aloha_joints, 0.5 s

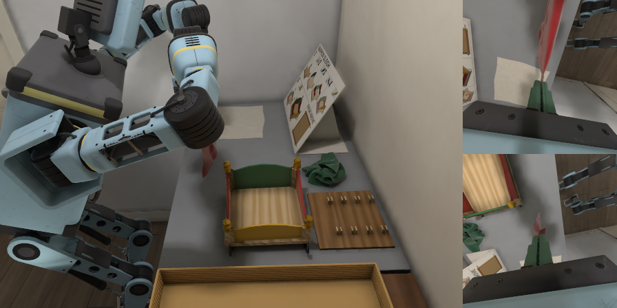R joints 139 21 -81 108 -69 99 13, 404 -42 1037, -1 0 -100, -98 22 1, 2. L joints 143 43 -89 110 111 -100 -34, 451 189 1035, -1 0 -100, -98 22 1, 2. Torso joints 352. Base. Camera 351 -964 1527, 12 81 -58, 98 -20 -7
[2.498, 0.756, -1.554, 1.922, 1.943, -1.741, -0.592, 0.02, 2.419, 0.368, -1.409, 1.887, -1.201, 1.730, 0.222, 0.02, 0.352, 0.000, 0.000, 0.000]

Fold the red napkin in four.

[2.429, 0.778, -1.607, 1.982, 1.863, -1.658, -0.581, 0.01, 2.342, 0.380, -1.466, 1.953, -1.290, 1.662, 0.255, 0.02, 0.354, 0.000, 0.000, 0.000]
